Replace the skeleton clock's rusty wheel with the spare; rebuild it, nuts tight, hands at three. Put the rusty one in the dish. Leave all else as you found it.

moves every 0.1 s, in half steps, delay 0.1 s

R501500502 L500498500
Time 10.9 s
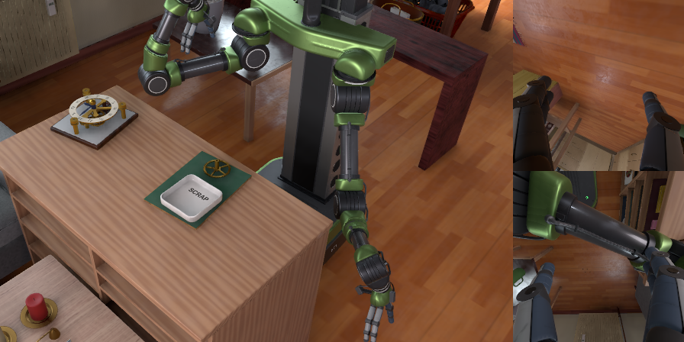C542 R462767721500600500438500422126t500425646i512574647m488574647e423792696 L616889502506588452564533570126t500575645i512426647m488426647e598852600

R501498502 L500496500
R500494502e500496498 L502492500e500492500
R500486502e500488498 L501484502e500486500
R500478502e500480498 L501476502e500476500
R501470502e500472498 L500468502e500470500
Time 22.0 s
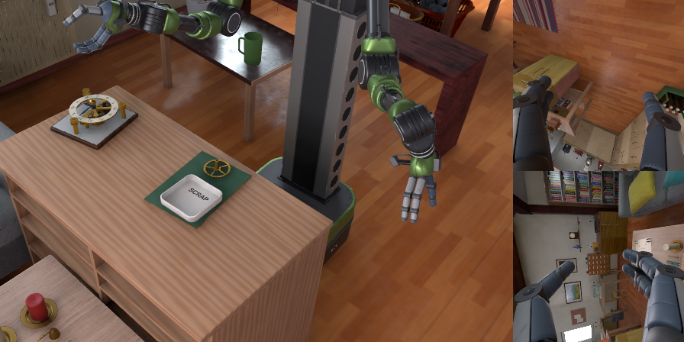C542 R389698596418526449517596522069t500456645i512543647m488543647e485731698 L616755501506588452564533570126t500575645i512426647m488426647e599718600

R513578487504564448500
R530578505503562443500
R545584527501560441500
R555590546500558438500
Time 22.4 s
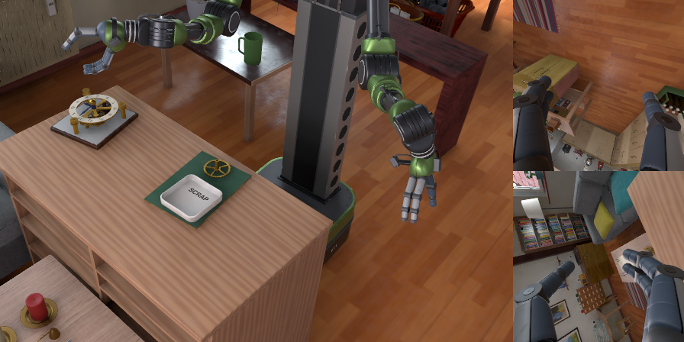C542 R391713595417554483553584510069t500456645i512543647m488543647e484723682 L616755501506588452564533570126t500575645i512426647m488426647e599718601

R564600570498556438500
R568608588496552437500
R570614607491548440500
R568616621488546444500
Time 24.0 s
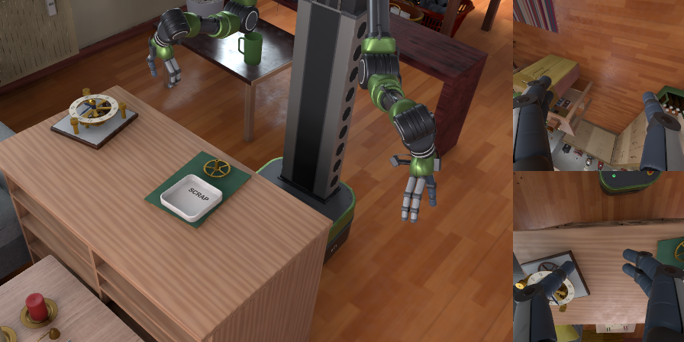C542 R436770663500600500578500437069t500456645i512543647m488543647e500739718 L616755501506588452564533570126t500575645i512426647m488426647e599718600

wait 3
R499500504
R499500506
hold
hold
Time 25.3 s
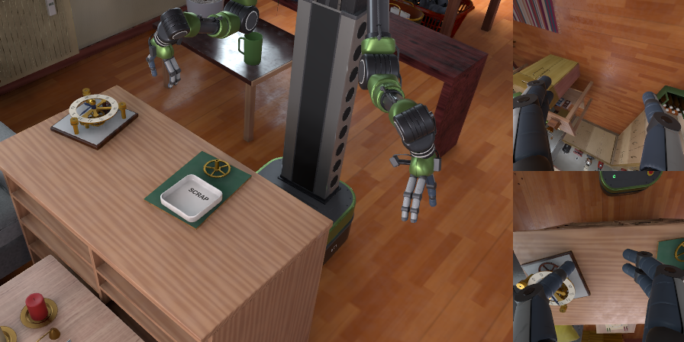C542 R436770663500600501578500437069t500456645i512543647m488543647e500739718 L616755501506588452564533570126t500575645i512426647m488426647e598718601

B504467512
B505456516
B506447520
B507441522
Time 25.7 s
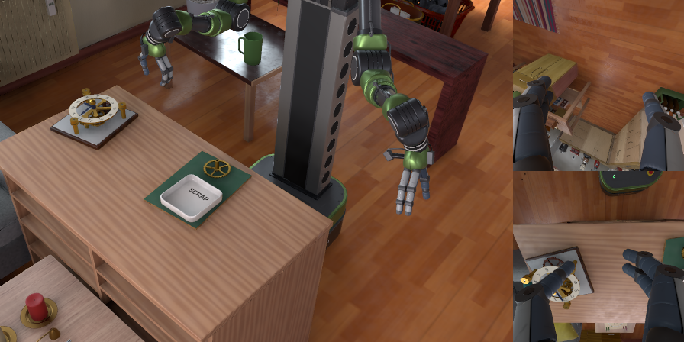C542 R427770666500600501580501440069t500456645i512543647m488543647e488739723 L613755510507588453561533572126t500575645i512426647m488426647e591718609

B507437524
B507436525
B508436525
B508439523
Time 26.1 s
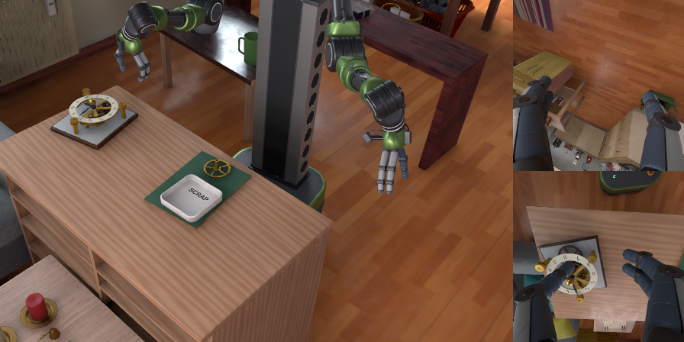C542 R407770670500600501584500446069t500456645i512543647m488543647e465739731 L604754529511588453556533576126t500575645i512426647m488426647e575718625

B507443522
B505450519
B504459516
B503469512
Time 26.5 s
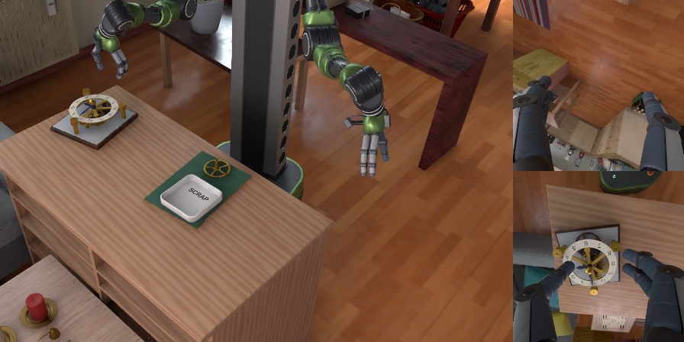C542 R389770673500600501587500451069t500456645i512543647m488543647e442739738 L594754544514588454551533579126t500575645i512426647m488426647e560718639

B502480507
hold
hold
hold
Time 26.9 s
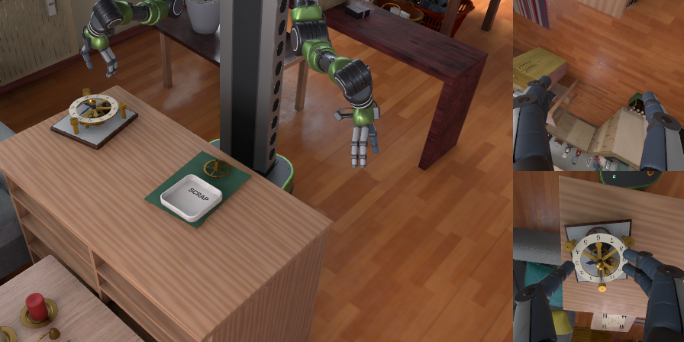C542 R381770674500600500588500453069t500456645i512543647m488543647e434739740 L589754550516588454549533581126t500575645i512426647m488426647e554718644

hold
hold
hold
R490508498500506500500t500504500i500496500m500496500
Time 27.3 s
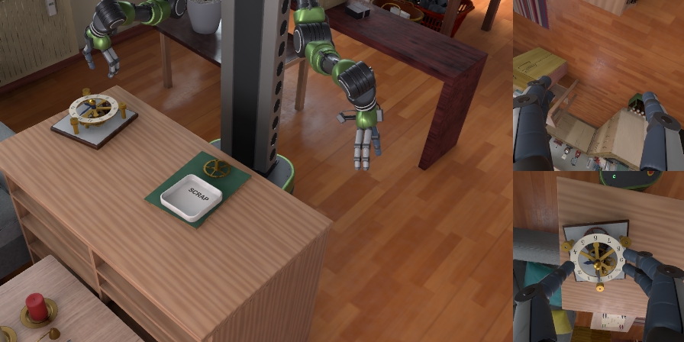C542 R383770673500600501588501453069t500456645i512543647m488543647e434739740 L591755549515588455549533581126t500575645i512426647m488426647e554718643

R488514489500512500500t500512500i500488500m500488500
R483522476500522500500t500512500i500488500m500488500
R477532466498530500500t500512500i500488500m500488500
R470538460498536500500t500512500i500488500m500488500
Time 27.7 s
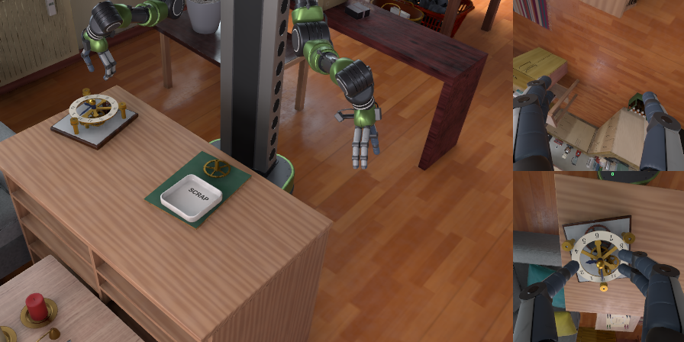C542 R381772672500600501586500449056t500463646i512536647m488536647e433739737 L590754550515588454549533581126t500575645i512426647m488426647e554718643

R466542461498536500500t500505499i500496499m500496499
R469540466500532500500t500515495i500488497m500488497
R475540474500526500500t500502500i500499500m500499500
R486538482498518500500t500512497i500491498m500491498
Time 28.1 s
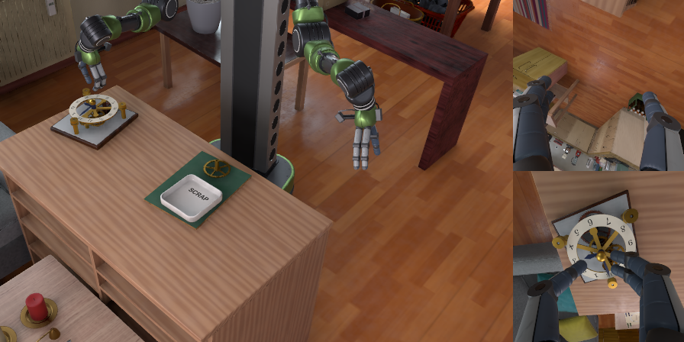C542 R375780664500600500572500430030t500477644i512524646m488524646e427736728 L591755550515588455549533581126t500575645i512426647m488426647e554718643

R492536492498510500500t500497502i500501501m500501501
R496524499t500506498i500494499m500494499
Rt500494503i500503502m500503502
R500502502t500495502
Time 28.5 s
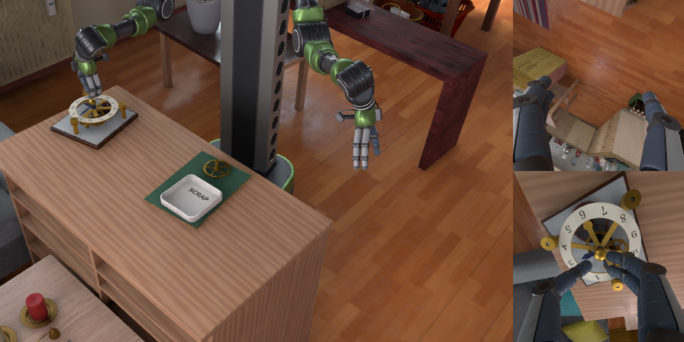C542 R373786661501600500566500425020t500482644i512519645m488519645e425735725 L591755550515588455549533581126t500575645i512426647m488426647e554718644

Ri500503501m500503501
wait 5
R500498502
hold
hold
R501514502500506502500
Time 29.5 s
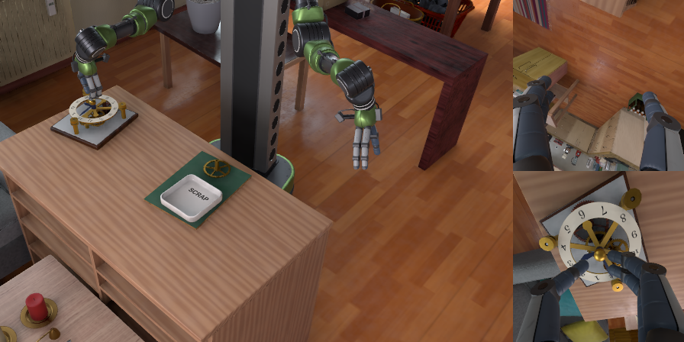C542 R373787661501600500566499425027t500477646i512521646m488521646e425735725 L591755550515588455549533581126t500575645i512426647m488426647e554718643

R503528503500510502500
R503538503
R501534502
R500522502
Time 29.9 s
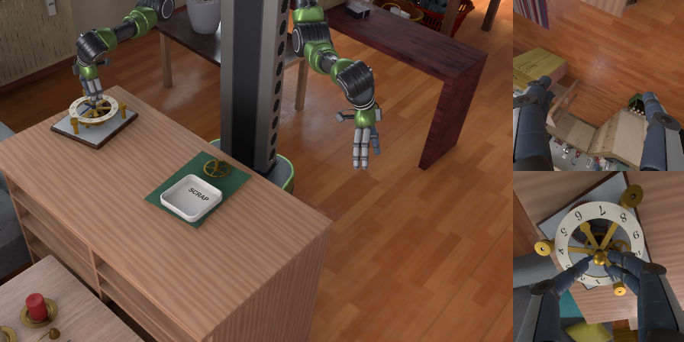C542 R374791661500600500563500422027t500477646i512521646m488521646e425735724 L591755550515588455549533581126t500575645i512426647m488426647e554718643

R500510502
hold
Rt500505500i500496500m500496500
Ri500495500m500495500
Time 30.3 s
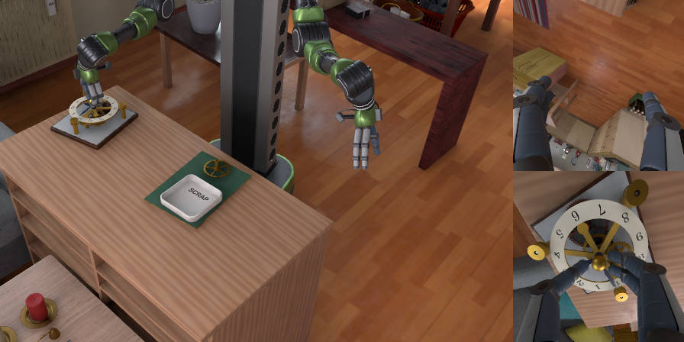C542 R374794661500600500562500422027t500477646i512521646m488521646e425734724 L591755550515588455549533581126t500575645i512426647m488426647e554718643

Rt500505500
Rt500505500i500495500m500495500
Rt500502499i500499500m500499500
Rt500509496i500494498m500494498
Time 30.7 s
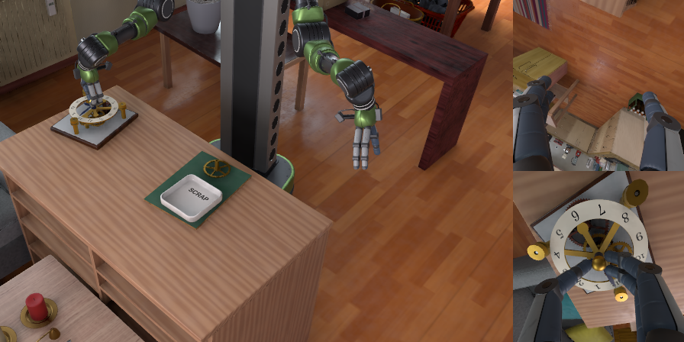C542 R374794661500600500562500422017t500482646i512516646m488516646e425734724 L591755550515588455549533581126t500575645i512426647m488426647e554718643

Rt500516492i500489495m500489495
Rt500522489i500485493m500484493
R500498502500492500500t500520490i500487494
R500496500500454500500t500520491i500487495
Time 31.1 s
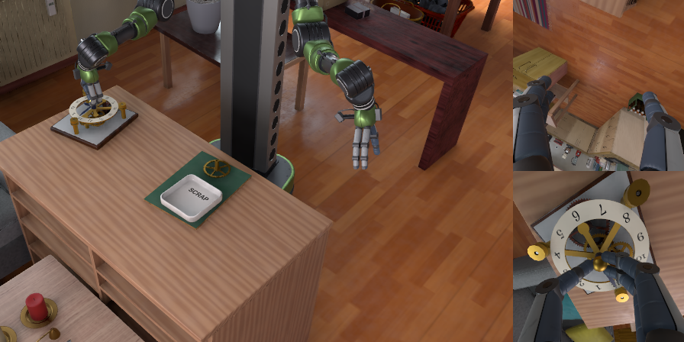C542 R374794661500600500562500422010t500485644i512512645m488513645e425735724 L590754550515588455549533581126t500575645i512426647m488426647e554718643

R500496500500410500500
R500496498500380500500
R500496500500368500500
R502496500500366500500
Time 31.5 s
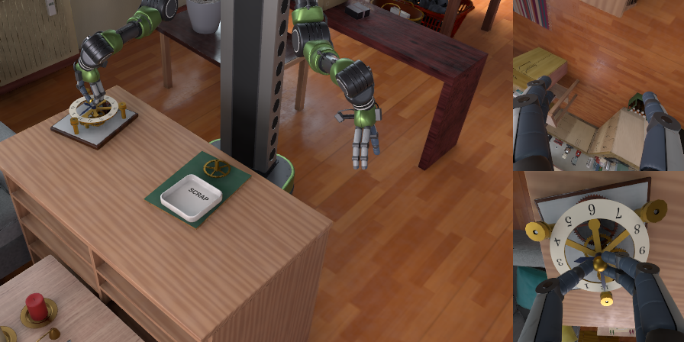C542 R374794661501600500589499455009t500486644i512512645m488512645e429737730 L590754550515588455549533581126t500575645i512426647m488426647e554718643

R502496500498364501500
R502496499498366501500
R502496499496374501500
R500494500496412501500
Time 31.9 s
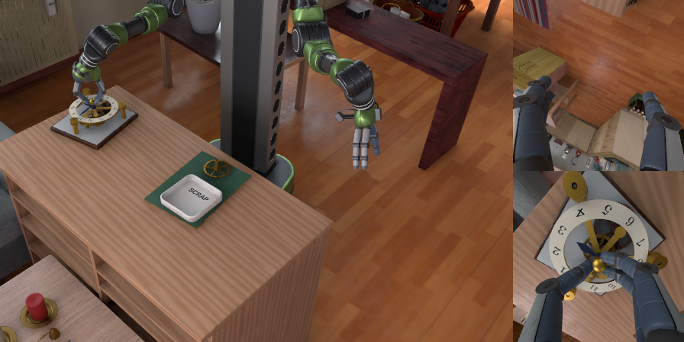C542 R374794661501600501593499536009t500485644i512511645m488512645e434740741 L590754550515588455549533581126t500575645i512426647m488426647e554718643

R500494500496454501500
hold
hold
hold
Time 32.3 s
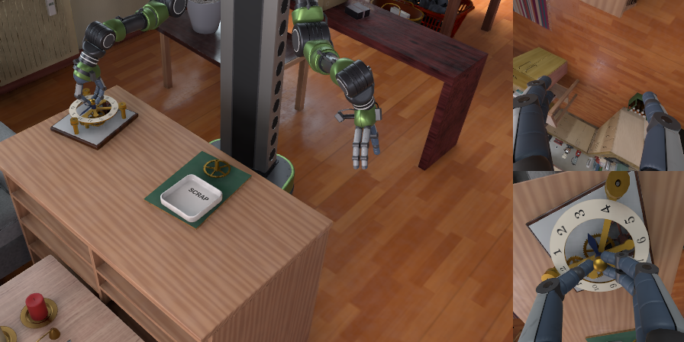C542 R374794660500600500573500569009t500486644i512512645m488512645e435740745 L590754550515588455549533581126t500575645i512426647m488426647e554718643

R502496500t500516493i500490496m500489496
R502496500500510500500t500506498i500496499m500496499
R501496502500546500500t500499500i500501500m500501500
R501496502500588500500t500498500i500502500m500502500
R501498502500618502500t500498500i500503500m500503500
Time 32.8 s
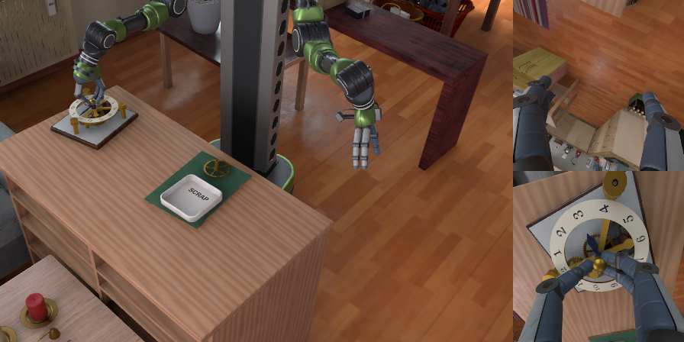C542 R374794660500600500575500566010t500485645i512512645m488513646e434740744 L590754550515588454549533581126t500575645i512426647m488426647e554718643

R500498502500630502500t500497499i500504500m500504500
R497498503500634502500i500504500
R497498503501634502500t500498500i500500501m500499501
R499498504502634500500t500504500i500498500m500498500
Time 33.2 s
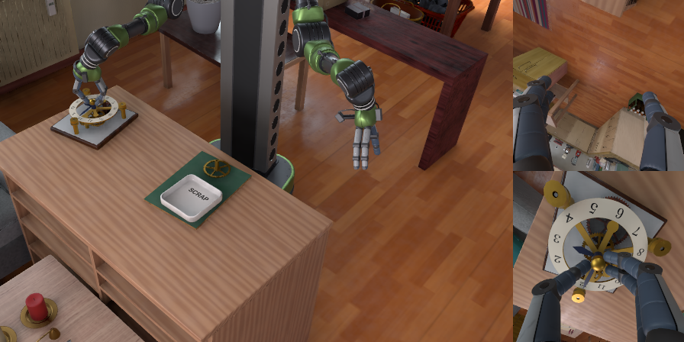C542 R374794661501600499600499492019t500480644i512516645m488517646e432739736 L591755550515588455549533581126t500575645i512426647m488426647e554718643

R499498504502628500500t500510497i500493498m500493498
R499496504502592500500t500500501i500499501m500499501
R499498504502540500500t500501500i500499500m500499500
R500498502500472500500t500507497i500494498m500495498
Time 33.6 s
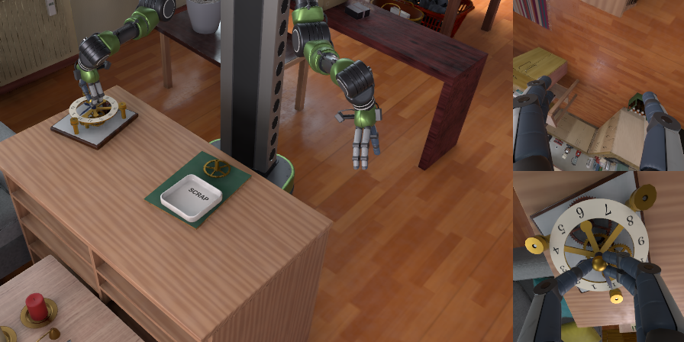C542 R374794661500600500571500429014t500483644i512514645m488514645e426735725 L591755550515588455549533581126t500575645i512426647m488426647e554718643

R500498502500416500500t500512495i500491496m500491496
R500498502500380500500t500506497i500495498m500495498
R500498502500368500500t500506498i500494498
R500498502500366500500t500508497i500494498m500495499
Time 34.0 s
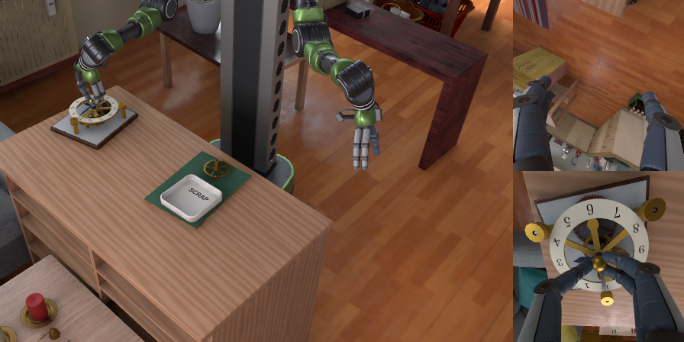C542 R374794661500600500584500445012t500484644i512513645m488513645e429737730 L591755550515588455549533581126t500575645i512426647m488426647e554718644

R500498500498366500500t500510496i500492497m500494498
R500498500498368500500t500512496i500492497m500493498
R500498500498372501500t500511496
R498496500496408501500t500504498i500497499m500498499
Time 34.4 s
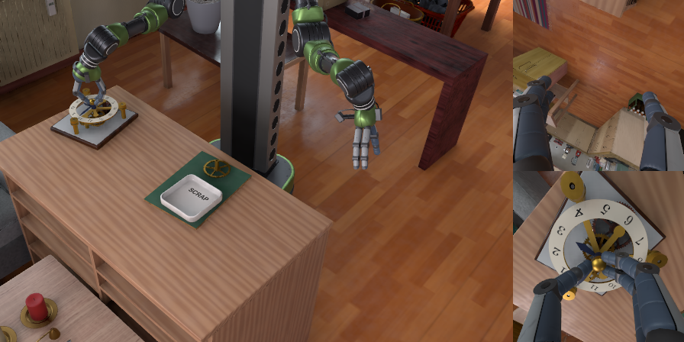C542 R374794661501600501597499524011t500484644i512513645m488512645e433740741 L591755550515588455549533581126t500575645i512426647m488426647e554718643

R500496500496454501500t500499500i500501500m500501500
R500496502498520501500t500497500i500502500m500502500
R500498502500576500500t500496500i500503500m500503500
R499498504500612500500
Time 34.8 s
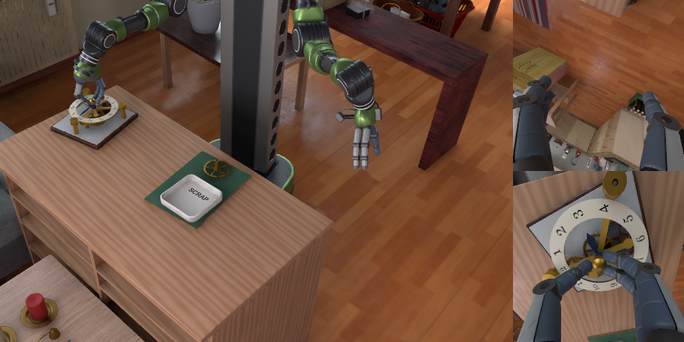C542 R374794661500600500577500564015t500482644i512514645m488514646e435740744 L591754550515588455549533581126t500575645i512426647m488426647e554718643

R497498503500628502500
R497498503500632502500i500504500m500504500
R498498501500634502500t500498502i500501501m500501501
R499498504500634502500t500501502i500498501m500497501
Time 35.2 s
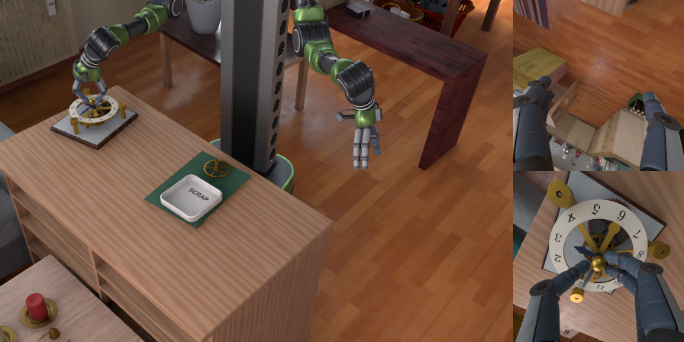C542 R374794661501600500600499507019t500479644i512517645m488516646e432739737 L591755550515588455549533581126t500575645i512426647m488426647e554718643

R500498502500632500500m500497501
R499498504502600500500t500504500i500496500m500497500
Rt500505500
R500500502502484499500t500503499m500498499
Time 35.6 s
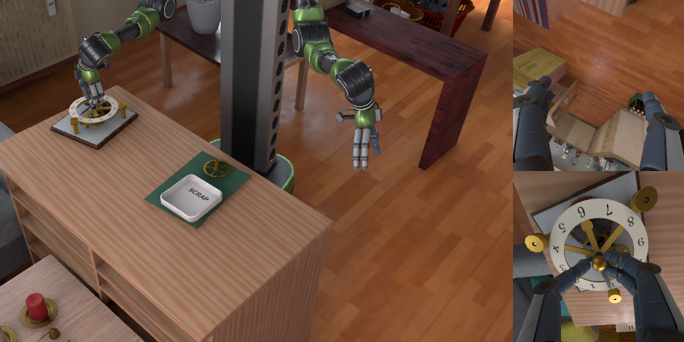C542 R374794661499600499568500427017t500480645i512515646m488515647e426735725 L591755550515588455549533581126t500575645i512426647m488426647e554718643

R500498502500426498500t500507497i500495498m500494498
R500500502498386500500t500510496i500492497m500491497
R500498502498370500500t500508497i500493498m500494498
R500498500500366500500t500509497i500494498m500493498
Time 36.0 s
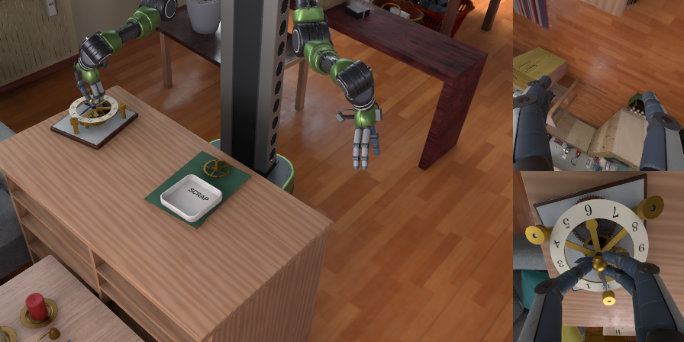C542 R374794661500600500581500442012t500484645i512514646m488513646e428737729 L591755550515588455549533581126t500575645i512426647m488426647e554718644

R500498500500366502500t500510496i500493497m500492497
R500498500498368501500t500512495i500492497m500491497
R500498500498370501500t500514494i500491496m500491496
R498496500498398501500
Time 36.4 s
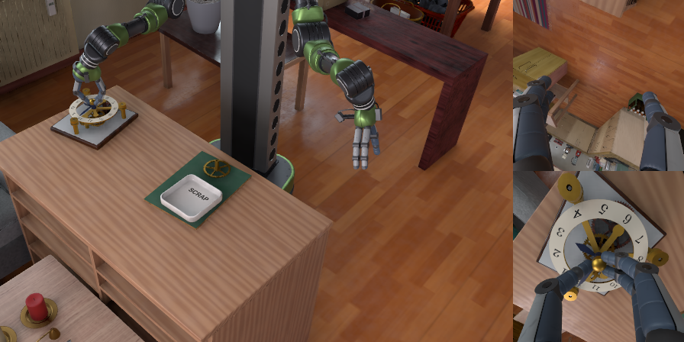C542 R374794661501600501595499530011t500484644i512512645m488511646e433740741 L591754550515588455549533581126t500575645i512426647m488426647e554718643

R498496500496442501500t500515494i500490496m500490496
Rt500512495i500492497m500491497
Rt500509497i500493498m500492498
Rm500491497
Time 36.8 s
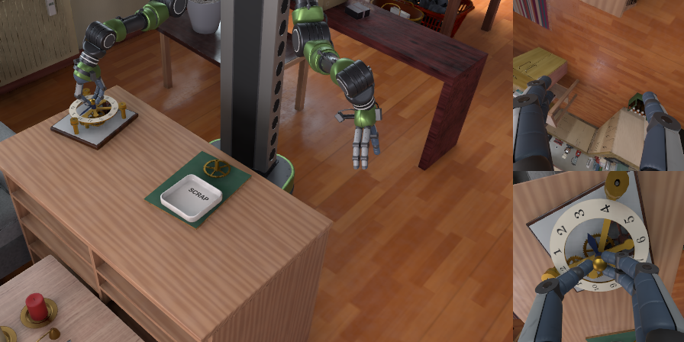C542 R374794660500600500573500568010t500485644i512512645m488512646e435740745 L591754550515588455549533581126t500575645i512426647m488426647e554718643

Rt500511496i500491497m500490496
R500498502t500505498i500495498m500495498
R500498502500502500500t500500499i500500499m500500499
R500498502500528500500t500498500i500501500m500502500
R501498504500570500500t500497500i500503500m500503500
R501498504500608500500t500497500i500504500m500503500
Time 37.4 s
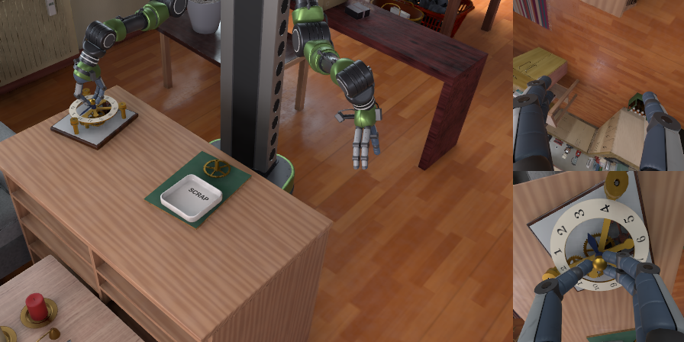C542 R374794660500600500576500566014t500483644i512514646m488514646e435740744 L591754550515588455549533581126t500575645i512426647m488426647e554718643

R499498504500626500500t500495500i500507500m500507500
R498498501500632502500t500494500
R498498501500634502500t500497501
R499500504502634500500t500503501i500497501m500496501
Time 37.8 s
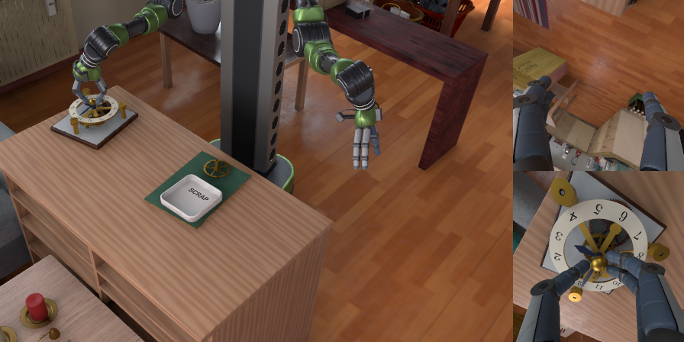C542 R374794661501600499600499500025t500478645i512520646m488520646e432739738 L591755550515588455549533581126t500575645i512426647m488426647e554718643

R501500504502634500500t500508501m500496501
R501498504502608500500t500505500m500495500
R499498504502562500500t500505500i500495500m500495500
R500498502500498498500t500504498i500496498m500495498
